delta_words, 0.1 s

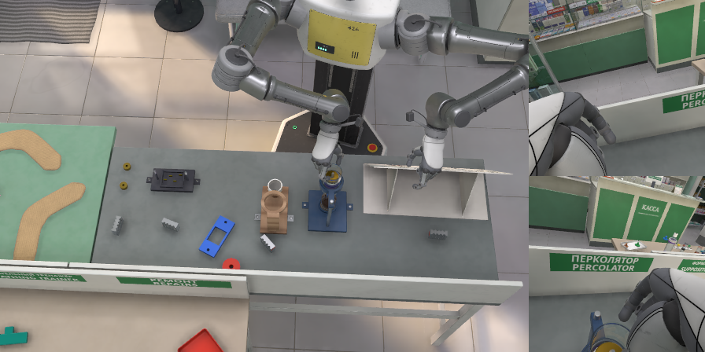R 179 1734 893, 28 94 -19, -58 1 -81, 31, tips 14 18 123, 16 83 124, 7 47 78, -11 44 70. L 408 1663 842, -34 94 -6, -18 0 98, 38, tips 13 -13 128, 16 -89 129, 7 -47 80, -11 -43 71. Base. Camera 2812, -2 89 45, 100 2 0

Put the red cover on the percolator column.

R up 9 near 1 open 1t500500500i500500500m500500502r500500501 L right 0 open 1t500500500i500500500m500500500r500500500 B500500500
